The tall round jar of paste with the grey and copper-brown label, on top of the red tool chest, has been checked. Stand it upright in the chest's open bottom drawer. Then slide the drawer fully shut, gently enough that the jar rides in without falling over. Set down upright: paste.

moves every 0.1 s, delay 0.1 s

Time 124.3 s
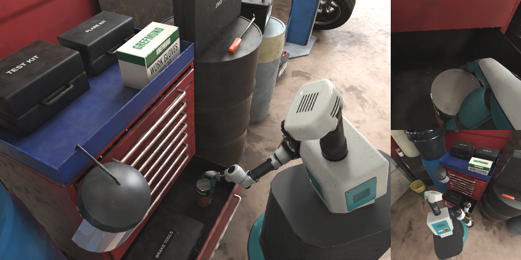C544 R506827476456586473447500585096t515488623i521606624m504607626r487607622l472604602e608745473

hold
hold
R500496500
R499487500
R499477500
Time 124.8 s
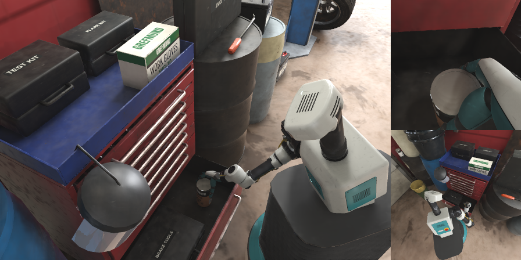C544 R506826476456586473448500585096t515488623i521606624m504607626r487607622l472604602e608744474

R504469497
R511465492500498499500
R521463484498497497500
R530462476497495496500
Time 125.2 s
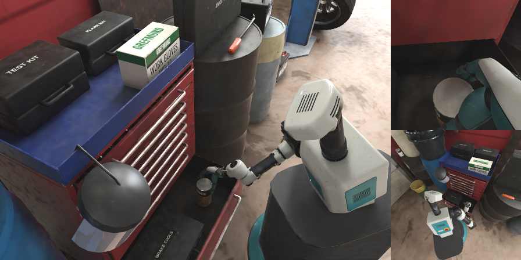C544 R509814473458586471446502584096t515488623i521606624m504607626r487607622l472604602e614738480

R538466471496495495500
R542470468495494495500
R545475467493493494500
R548478467492493494500
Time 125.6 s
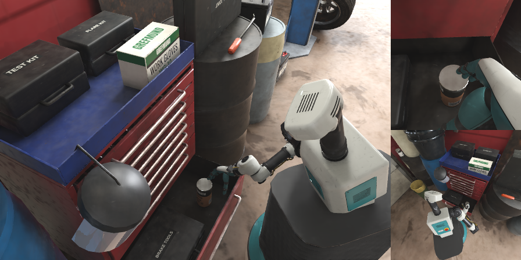C544 R526802461467587463440511579096t515488623i521606624m504607626r487607622l472604602e628728482

R548483467491493494500
R549488467490492493500
R550497467488492492500
R549505469486492492500
